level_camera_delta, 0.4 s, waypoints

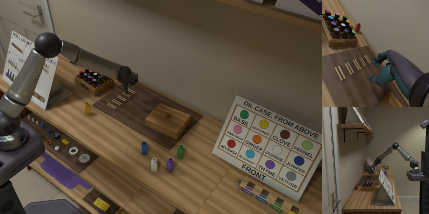R -155 1073 1333, 0 99 13, 11 -13 99, 38, tips 15 20 125, 24 73 125, 6 73 125, -10 40 66, -21 39 60. Base. Camera 1207, 1 67 74, 100 -2 0

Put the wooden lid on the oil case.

R639493414491512501501t499499500i500500500m500500500r500500500l500500500 B500500500
